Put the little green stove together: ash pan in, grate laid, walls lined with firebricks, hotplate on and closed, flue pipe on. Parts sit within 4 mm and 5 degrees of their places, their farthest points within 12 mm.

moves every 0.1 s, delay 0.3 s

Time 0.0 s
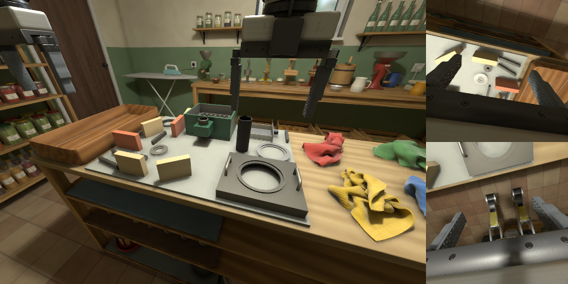C530 R527525315500600500596500471110e574483262 L416520334500600500404500529110e403483265 E517531

hold
R500498500 L500498500
R500492500e500492500 L500492500e500492500
R500484500e500483500 L500484500e500483500
R500477500e500478500 L500477500e500478500
R500473500e498478500 L500473500e502477501
R500475500e499479500 L500476500e501478500
R500478500e499479500 L500478500e500479500
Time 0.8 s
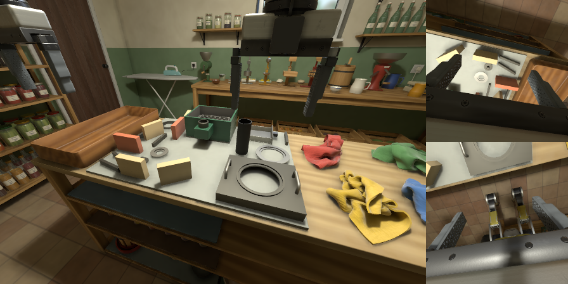C530 R527524315500600500596500471110e574484262 L416520334500600500404500529110e403484265 E517531

R500481500e500479500 L500480500e499480500
R500480500e500479500 L500480500e500479500
R500480500e500479500 L500480500e500479500
R500480500e500479500 L500480500e500479500
R500482500e501480500 L500482500e499480500
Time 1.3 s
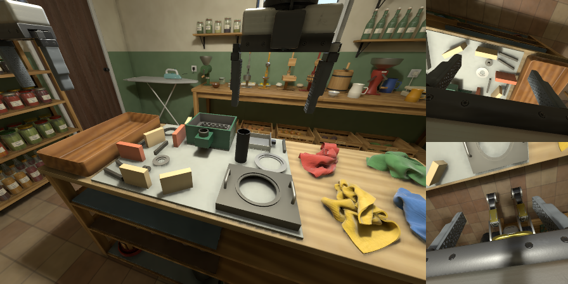C530 R527523315500600500596500471110e573483262 L416518334500600500404500529110e403483266 E517531

R500488500e502483501 L500488500e497484499
Le498492500
hold
hold
L500499500
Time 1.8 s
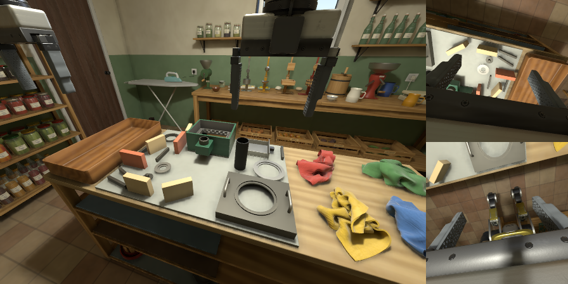C530 R527524315500600500596500471110e574483262 L416520334500600500404500529110e403483265 E517531

hold
B500500501
B500500505
B500500511
B500500518
B500500525
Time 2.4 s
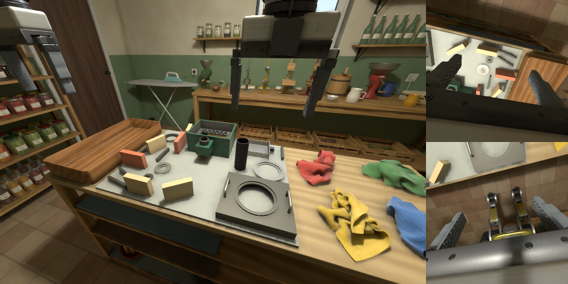C530 R527525315500600500596500471110e574483262 L416520334500600500404500529110e403483265 E517531

R499500500 B500500532
L499500499 B500500539
B500500546
B500500552
B500500557
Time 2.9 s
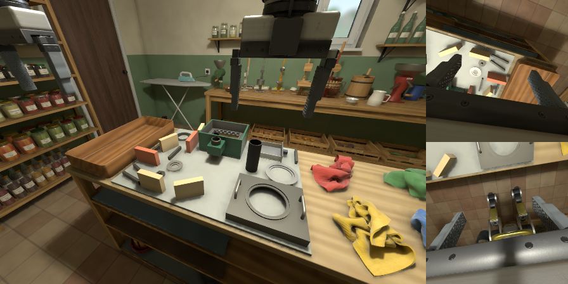C530 R527525315500600500596500471110e574483261 L416520334500600500404500529110e403483267 E517531

B500500562
B500500566
R499499500 L499500500 B500500571
B500500575
B500500578
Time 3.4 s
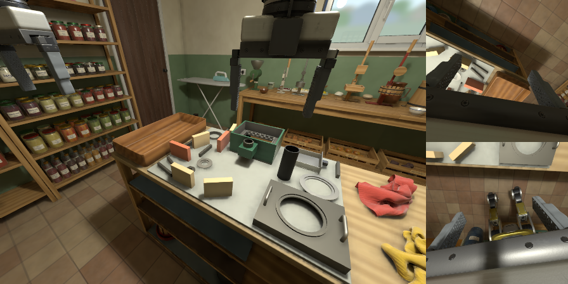C530 R527525315500600500596500471110e575483260 L416520334500600500404500529110e404483267 E517531

B500500580
L500499499 B500500583
B500500584
B500500585
B500500585
